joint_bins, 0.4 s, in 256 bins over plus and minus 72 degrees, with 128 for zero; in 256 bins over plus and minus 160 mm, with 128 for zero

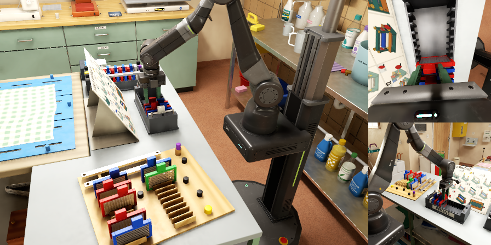R joints 20 36 91 1 53 69, 479 -219 943, 0 1 -100, -100 -2 0, 42. Torso joints 467. Base. Camera 730 931 1630, -27 -78 -57, -95 31 3

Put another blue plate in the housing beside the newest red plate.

128 125 127 128 133 129 98 128 128 128 128
